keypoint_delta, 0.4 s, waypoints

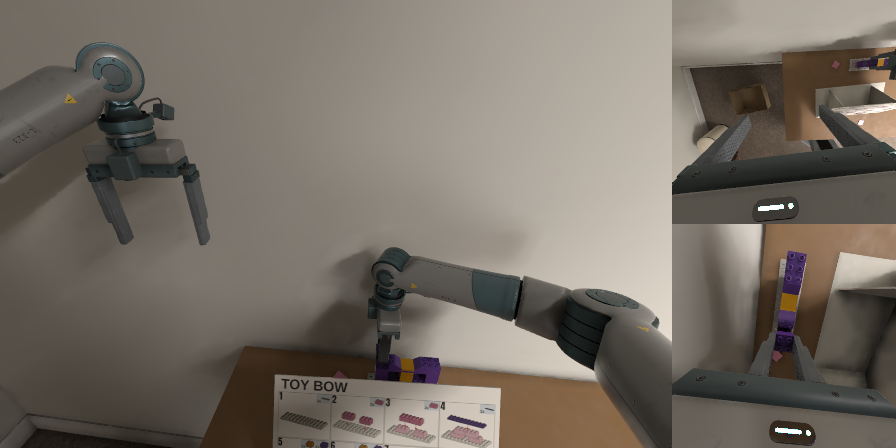R 118 659 503, 0 100 -1, -9 -1 -100, 31. L -303 290 456, 0 100 0, 100 0 -2, 128. Base. Camera 1568, 0 50 86, 100 0 0

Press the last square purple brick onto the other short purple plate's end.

R500507499499500490501501510 L500500500 B500500500
